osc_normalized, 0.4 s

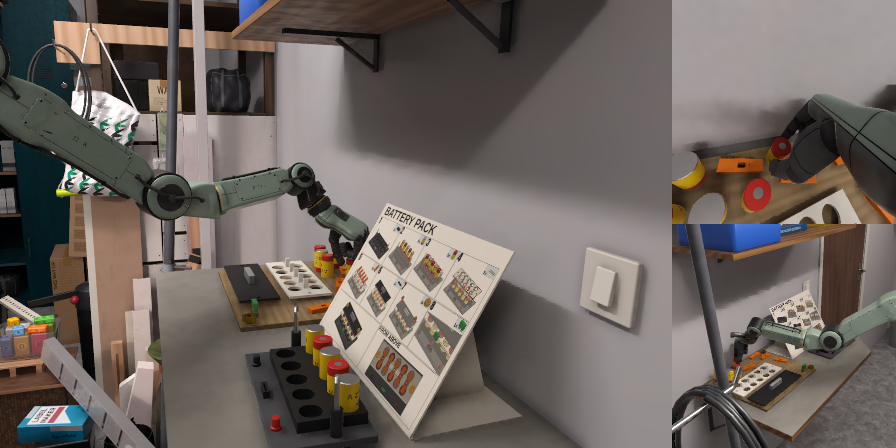R 790 -365 68, 25 5 -97, 18 -98 0, 23, tips 20 26 149, 20 85 151, 8 52 89, -14 48 80. Base. Camera -422 -1006 453, 85 49 -20, 50 -87 2

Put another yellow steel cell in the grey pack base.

[0.000, 0.000, 0.000, 0.000, 0.000, 0.000, 0.77, -0.005, 0.020, 0.000, -0.001, -0.023, 0.000, 0.000, 0.000, 0.000, 0.000, 0.000, 0.000, 0.000, 0.000, 0.000]
